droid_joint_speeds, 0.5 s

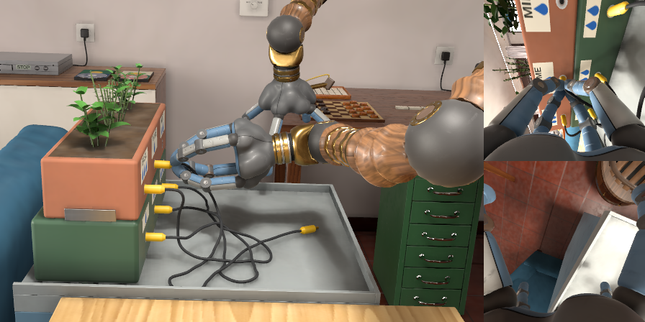R joints 36 89 -115 109 80 -80 1, 584 -180 86, -6 -22 -97, 25 94 -22, 195, tips 0 -136 159, 137 0 162, 0 138 162, -139 0 162. L joints 51 58 -119 110 -33 -79 145, 766 173 142, 97 15 -18, -2 -72 -70, 0, tips 0 11 178, 9 0 177, -1 -9 177, -11 1 176. Torso joints 361. Camera 495 1308 510, 13 -95 -30, -99 -14 3

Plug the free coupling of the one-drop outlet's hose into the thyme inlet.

[0.00, 0.00, 0.00, 0.00, 0.00, 0.00, 0.00, 0.00, 0.000, 0.000, 0.000, 0.000, 0.000, 0.000, 0.000, 0.000, 0.000, 0.000, 0.000, 0.000, 0.01, 0.00, 0.00, 0.00, 0.00, 0.00, 0.00, 0.98, 0.000, 0.061, 0.035, 0.082, 0.000, 0.057, -0.001, -0.083, 0.057, -0.077, -0.001, 0.051, 0.000]
